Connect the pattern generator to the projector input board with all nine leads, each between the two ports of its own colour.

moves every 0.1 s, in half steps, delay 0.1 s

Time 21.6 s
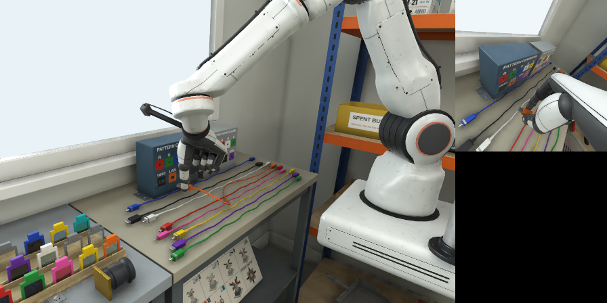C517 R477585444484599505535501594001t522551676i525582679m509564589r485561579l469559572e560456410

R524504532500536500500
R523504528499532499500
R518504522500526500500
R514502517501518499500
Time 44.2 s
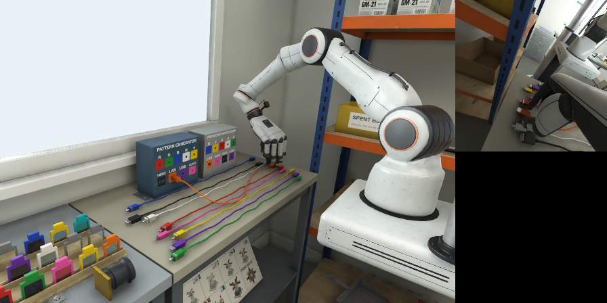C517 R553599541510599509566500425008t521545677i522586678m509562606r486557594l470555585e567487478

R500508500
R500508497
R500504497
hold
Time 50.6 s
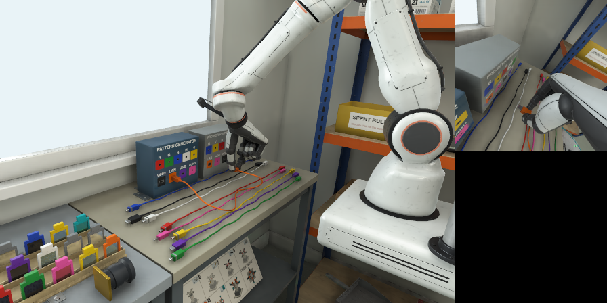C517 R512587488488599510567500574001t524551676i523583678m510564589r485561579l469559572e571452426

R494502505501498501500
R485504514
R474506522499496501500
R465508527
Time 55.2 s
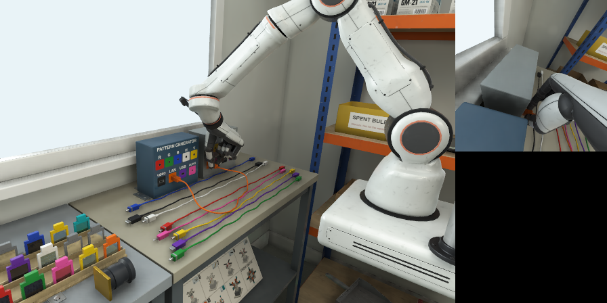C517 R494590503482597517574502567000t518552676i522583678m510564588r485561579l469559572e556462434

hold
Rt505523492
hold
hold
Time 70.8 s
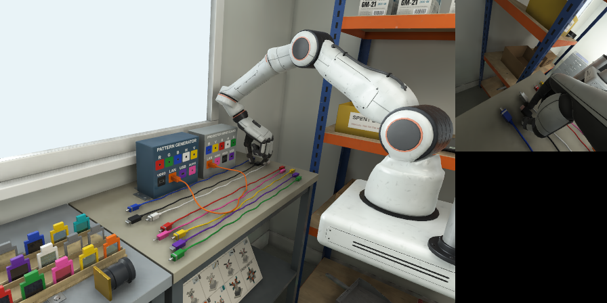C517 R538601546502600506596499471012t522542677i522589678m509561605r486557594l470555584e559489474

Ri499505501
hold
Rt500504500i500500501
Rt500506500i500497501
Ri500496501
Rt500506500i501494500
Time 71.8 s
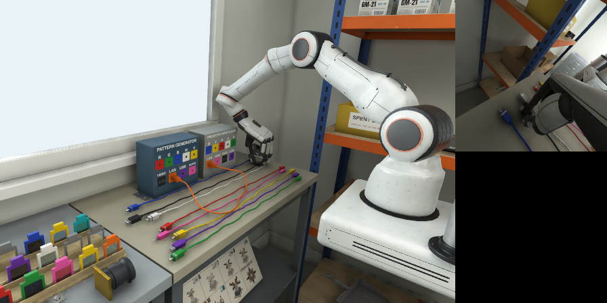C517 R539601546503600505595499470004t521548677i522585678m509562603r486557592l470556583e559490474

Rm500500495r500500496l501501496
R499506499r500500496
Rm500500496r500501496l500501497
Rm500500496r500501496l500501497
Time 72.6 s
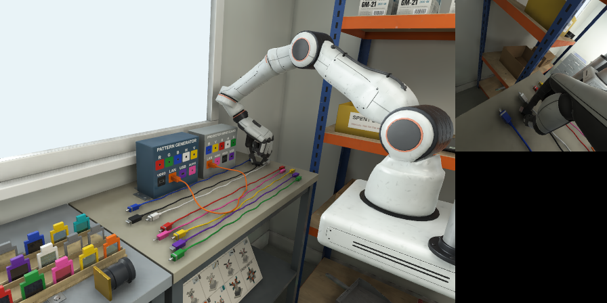C517 R539601546503600505595499469003t519549676i524584679m509562594r486558583l470558575e559490474

R500458492501494501500m500501497r500502498l500501498
R499452484501488501500
R495460474501480501500
R493474466500472500500m500501499r499502499
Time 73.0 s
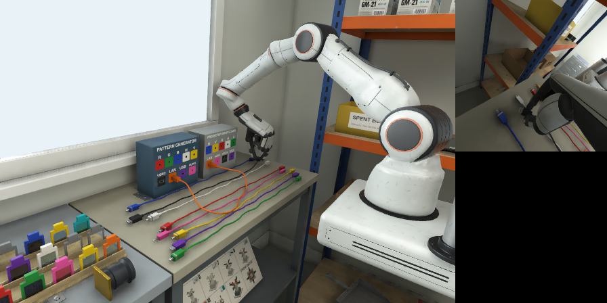C517 R538593544501600506597500476003t518549676i524583679m509563590r486560580l469559572e561481469

R492480459500466500500
R490478457503464500500
R490478454503464500500
R489482456501466501500
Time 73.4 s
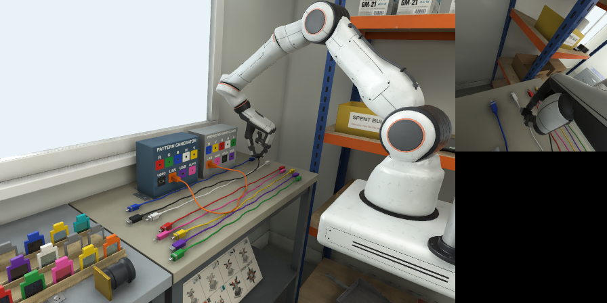C517 R536589537499600507600501499003t518549676i524583679m509564589r485561579l469560572e563472461

R489486456501466501500
R489486456503464500500
R487490457503464500500
R487494457500464500500
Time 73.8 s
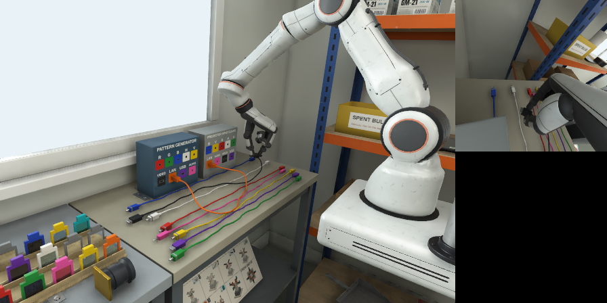C517 R533586527496600508596502527003t518549676i524583679m509564589r485561579l469560572e567462449

R485498454500464500500
R485498454501464501500
R482502454501464501500
R483504456501466501500
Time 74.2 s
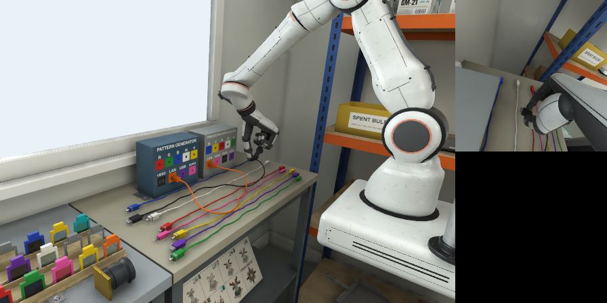C517 R529585517494600507585502552003t518549676i524583679m509564589r485561579l469560572e571456440

R486506461501470501500
R488504467500474503500
R491502478500482503500
R493500484501488501500
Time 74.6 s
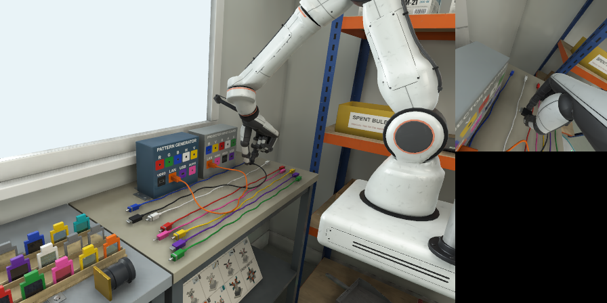C517 R526587509491599506570502571003t518549676i524583679m509564589r485561579l469560572e574452434

R497502491500494500500
R501500499
hold
hold
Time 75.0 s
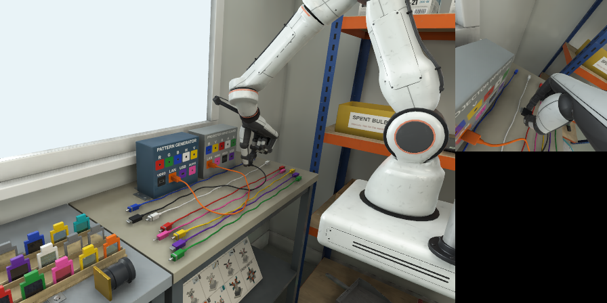C517 R524587506490599506566502575003t518549676i524583679m509564589r485561579l469560572e575451433

hold
R494500505
R484502512500502500500
R472506523
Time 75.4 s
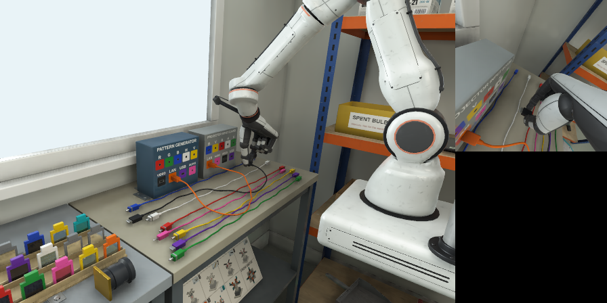C517 R524587507490599506566502575003t518549676i524583679m509564589r485561579l469560572e575452433

R465508530500504500500
R464510531
R466508529501504501500
R474506522
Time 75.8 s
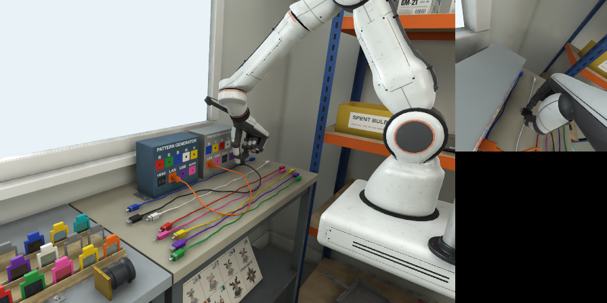C517 R517589513491599506568502573003t518549676i524583679m509564589r485561579l469560572e568456438

R484502512
R494498505
R499498501
hold
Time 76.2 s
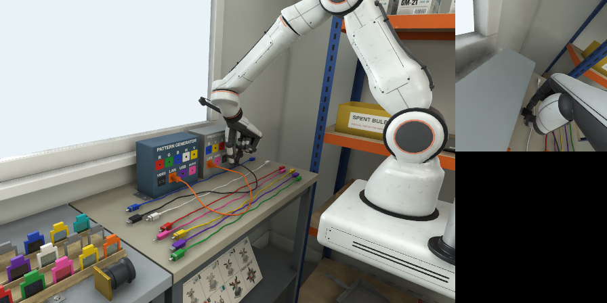C517 R512590516491599507569502572003t518549676i524583679m509564589r485561579l469560572e564459440

hold
hold
hold
R494498508
R485496516
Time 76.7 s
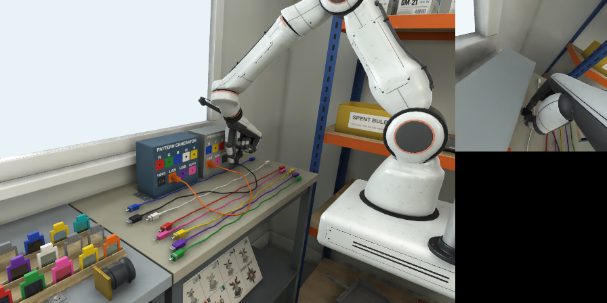C517 R511590517490599507569502572003t518549676i524583679m509564589r485561579l469560572e564459441

R485496516
R488496511
R491498508
R493498507
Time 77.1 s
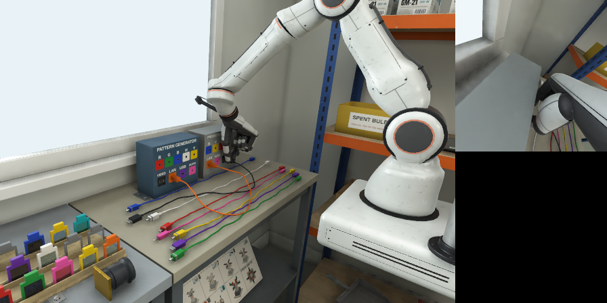C517 R509590520491599507569502572003t518549676i524583679m509564589r485561579l469560572e562461442

R497498503
hold
hold
hold
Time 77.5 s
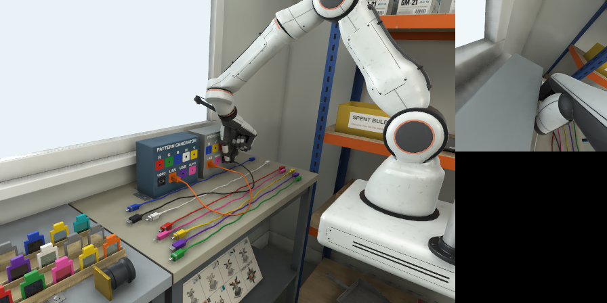C517 R508590521491599507569502572003t516549676i524583679m509564589r485561579l469560572e562461443

R499498501
R497498503
Rt509526491
hold
hold
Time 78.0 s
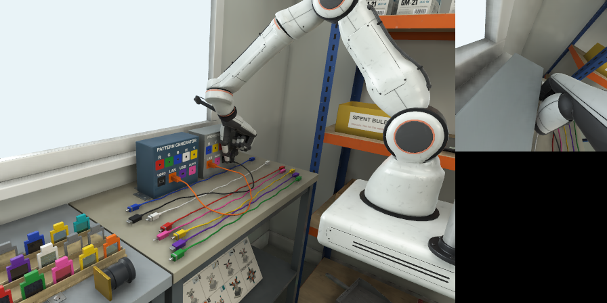C517 R508590521491599507569502572003t516549676i524583679m509564589r485561579l469560572e562462443

R496498501500506503500
R496498501500510503500
R494498503501508501500
R493498504501506501500
hold
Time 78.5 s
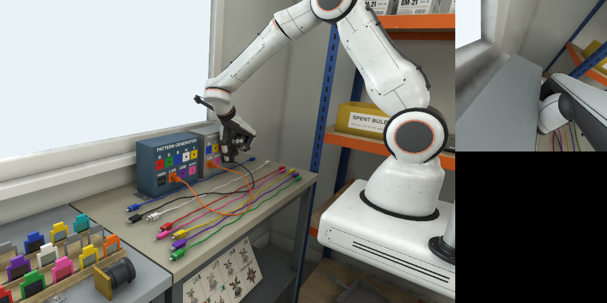C517 R507590521491599507573502568003t515550676i524583679m509564589r485561579l469560572e560463443

Rt512526491
hold
hold
R494496503503504503500
R494496503505506506500
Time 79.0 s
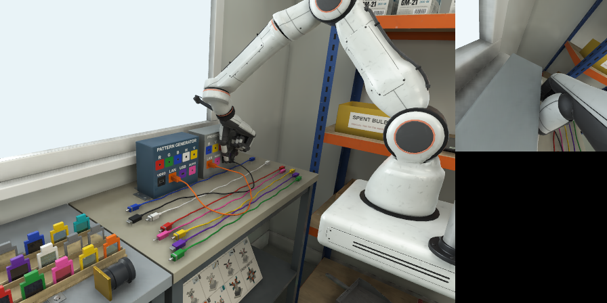C517 R507590521490599507574502567003t515550676i524583679m509564589r485561579l469560572e560463443

R493496504505506506500
R493496504504506507500
hold
hold
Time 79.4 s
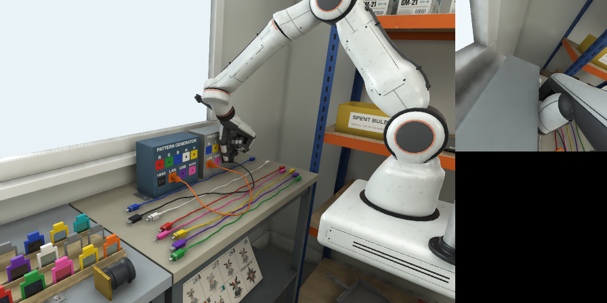C517 R507590521487599511577503563003t515550676i524584679m509564589r485561579l469560572e560463443

R493496507503498503500t513525492i503474490
R493496507504496504500
hold
hold
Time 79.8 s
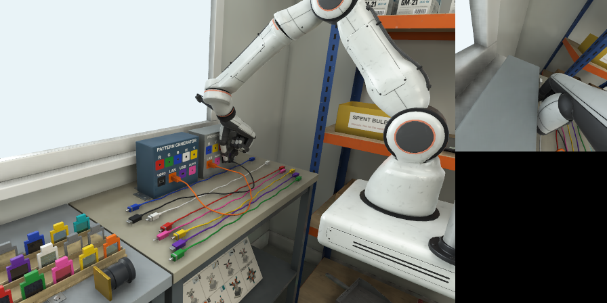C517 R507590521486598512576503564003t515550676i522584678m509564589r485561579l469560572e561462443

R493498507503496503500
R493498507503494503500
R493498507503494503500
R491498508503494503500
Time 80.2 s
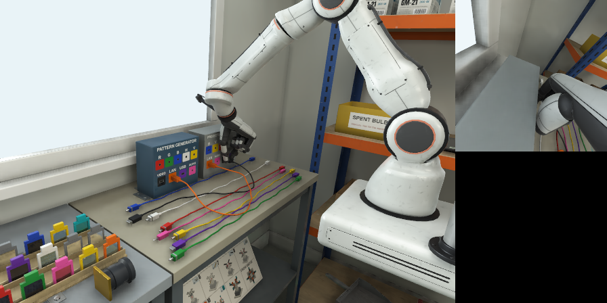C517 R507590521485598512575503566003t515550676i522584678m509564589r485561579l469560572e561461442

hold
R491496508t514526491
hold
hold
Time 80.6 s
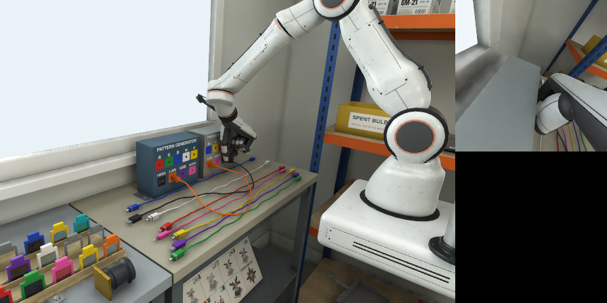C517 R507590521485598512574503568003t515550676i522584678m509564589r485561579l469560572e562461442

R493498504503494503500
R494498503503490503500
R497498500500492503500
R499498499500494503500
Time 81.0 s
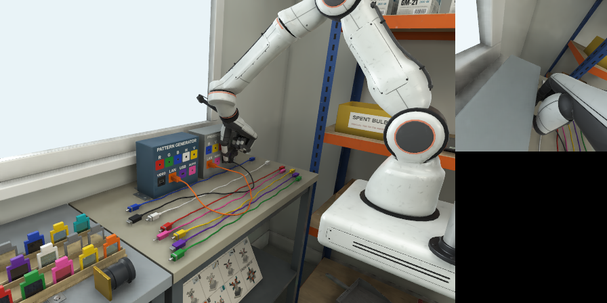C517 R507590521484598512571503571003t517549676i522584678m509564589r485561579l469560572e563460442

R497498500501496501500
hold
hold
hold
R499498501501496501500t509526491
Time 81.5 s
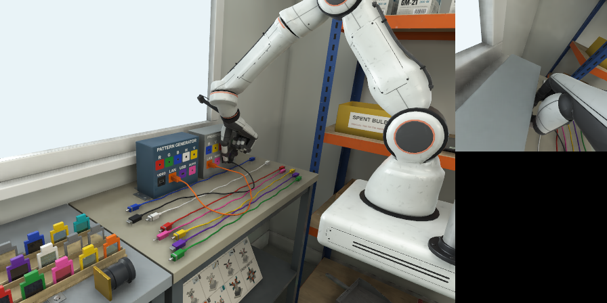C517 R507590520483598511569503572004t519549676i522584678m509564589r485561579l469560572e563460441

R499498501501492501500
R500498500501492501500
R500498500501494501500
hold
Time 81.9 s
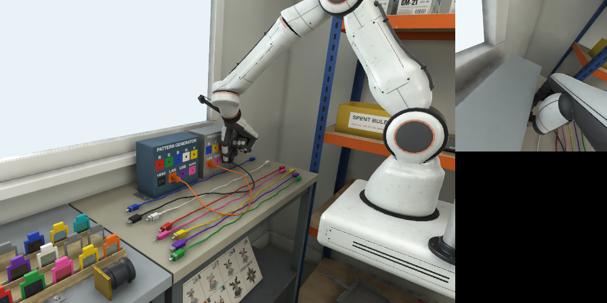C517 R507590520483598511566503575004t520549677i522584678m509564589r485561579l469560572e564459441

Rt506526491
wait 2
R501498499
hold
Rt505526491
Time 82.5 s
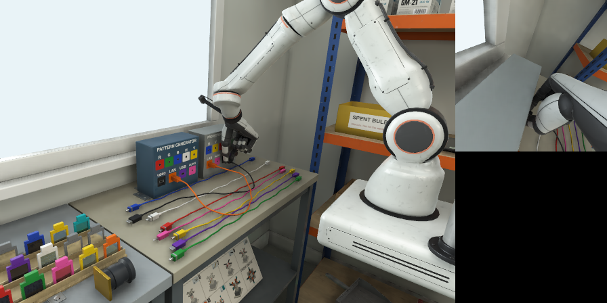C517 R507590520482598511565503576004t521549677i522584678m509564589r485561579l469560572e565459440

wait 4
Rt504526491
Rt502518494i503481493
Rt501505499i501494499r501500500l499500500
Rt500499500i500501500
Rt500499500i500501500
Rt501498500i500502500
Rt501498500
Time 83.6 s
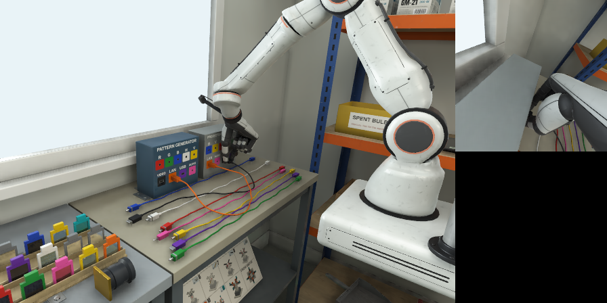C517 R507590520482598511565503576007t520547677i522586679m509564589r486561580l468559572e565459440

Rt501497499i500503499r499500500l501500500
Rt500498500i499503499
Ri499502500
Rm500498506r500499502l500500503
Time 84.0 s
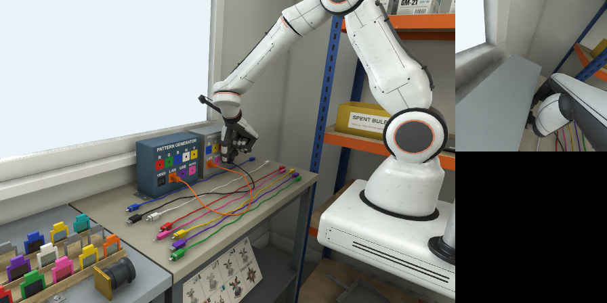C517 R507590520482598511565503576012t520544677i522589678m509564589r486561580l468560572e565459440

Rt501501500i500499500m500499506r500497509l502497507
Rm500499511r500498506l502495507
Rr500496506l501499505
Rm499500504r500497505l500501504
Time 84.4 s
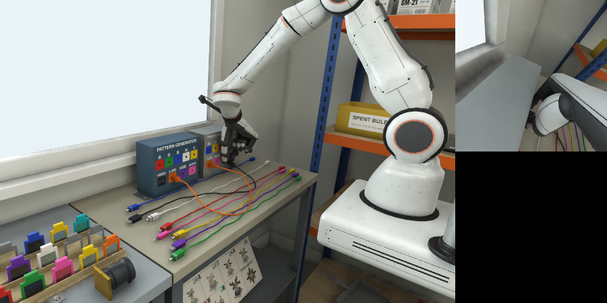C517 R507590520482598511565503576010t521544677i522589678m510562599r486558587l469556579e565459440

Rm499500503l500501504
Rm499500503r500500503
R504498499499502499500m500500503r500501502
R507498496499504496500m500500503r500501502l501499501
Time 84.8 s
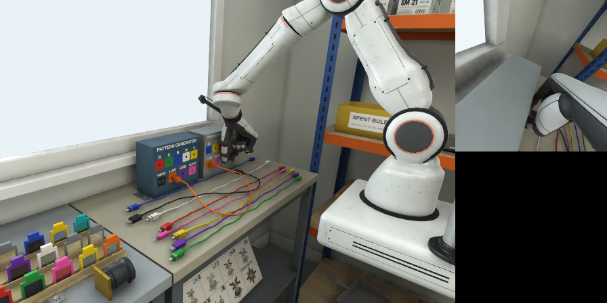C517 R507590520482598511565503576010t521544677i522589678m509562602r486556592l469557583e565459440

R510498493499508493500m500500503r500501502l501499501
R515500489499512490500l501499501
R516504488497510491500i500499500
R515510489
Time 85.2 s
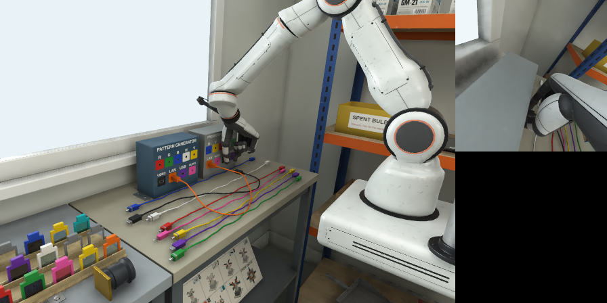C517 R510590518489599511570500571010t521544677i522589678m509562605r486557594l470556584e563460441

R512508492m499500500
R506504497
hold
Ri501500500
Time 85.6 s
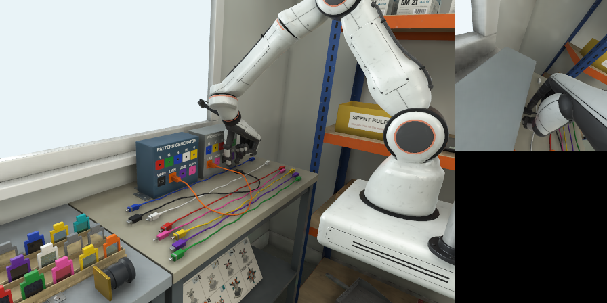C517 R511592517490599510571500570009t521544677i522588678m508562605r486557594l470555584e563460441

Rt500501500i501499500
Rt500505500i501494500
hold
Rt500505500i501494500
Rt500505500i501494500
